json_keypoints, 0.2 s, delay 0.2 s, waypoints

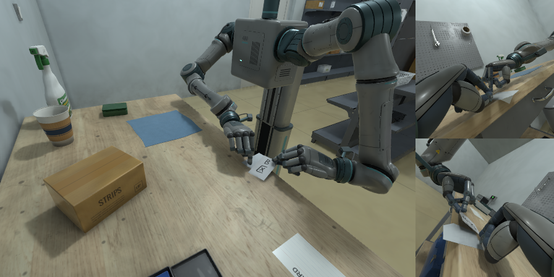R 401 362 17, 17 61 -77, 22 74 64, 0, tips 22 45 80, 18 49 119, 6 36 87, -9 31 78, -19 32 71. L 339 416 23, 43 -67 -60, -60 29 -75, 0, tips 22 -48 120, 21 -59 122, 6 -36 86, -9 -31 78, -20 -32 71. Camera 754 708 383, -45 -73 -52, -86 51 3
{"right": {"points": [380.7, 288.7, 109.7, 398.8, 354.8, 10.6, 403.3, 369.6, 23.3], "thumb": [21.5, 44.8, 79.9], "index": [17.8, 49.3, 119.1], "middle": [6.3, 36.5, 87.1], "ring": [-8.8, 31.3, 78.2], "little": [-19.4, 31.9, 70.7]}, "left": {"points": [286.9, 496.1, 95.6, 332.6, 418.6, 15.6, 344.5, 412.8, 30.5], "thumb": [21.7, -48.1, 119.6], "index": [20.9, -59.1, 121.6], "middle": [5.7, -36.0, 86.5], "ring": [-9.1, -31.1, 78.4], "little": [-19.6, -31.6, 70.7]}}

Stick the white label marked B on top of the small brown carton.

{"right": {"points": [378.9, 285.8, 97.2, 397.0, 351.8, -1.9, 401.5, 366.6, 10.8], "thumb": [21.4, 44.5, 80.1], "index": [17.5, 49.1, 119.6], "middle": [6.2, 36.3, 87.7], "ring": [-8.6, 31.7, 78.4], "little": [-19.5, 31.7, 70.7]}, "left": {"points": [288.9, 519.7, 107.7, 334.7, 442.2, 27.6, 346.7, 436.5, 42.5], "thumb": [20.3, -53.5, 117.4], "index": [20.6, -53.0, 120.1], "ring": [-9.1, -31.0, 78.2], "little": [-19.3, -32.1, 71.4]}}
